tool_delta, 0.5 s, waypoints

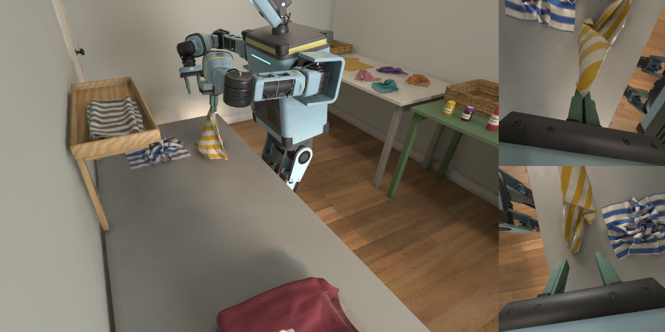R -285 541 1514, 17 93 -31, -89 1 -45, 49. L -156 518 1218, -8 100 -3, 89 8 44, 2. Base. Camera 1611, 0 56 83, 100 0 0

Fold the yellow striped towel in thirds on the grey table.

R536507507500519500500 L456492406507500500498 B500500500
